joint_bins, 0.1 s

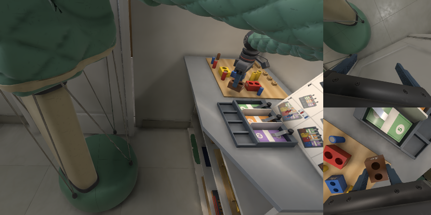R joints 39 87 -63 119 75 -70 126, 531 -556 859, 1 0 -100, -100 3 -1, 49. L joints -66 -12 23 138 17 -73 -25, 14 352 656, 0 0 -100, 0 100 0, 110. Torso joints 737. Base. Camera -295 -707 1306, 61 44 -65, 63 -77 7

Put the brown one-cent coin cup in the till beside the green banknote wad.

126 133 127 132 128 132 115 90 128 128 128 128 128 128 128 255 128 128 128 128
